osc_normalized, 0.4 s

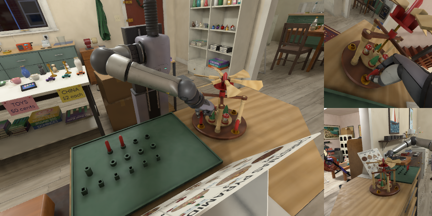R 453 22 83, -25 7 -96, 27 96 0, 5, tips 13 25 105, 13 47 106, 5 37 58, -8 34 52. Base. Camera 869 -360 485, -76 35 -54, 46 89 -7

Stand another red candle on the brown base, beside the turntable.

[0.002, 0.021, -0.025, -0.060, 0.003, 0.000, 1.00, 0.000, 0.000, 0.000, 0.000, 0.000, 0.000, 0.000, 0.000, 0.000, 0.000, 0.000, 0.000, 0.000, 0.000, 0.000]
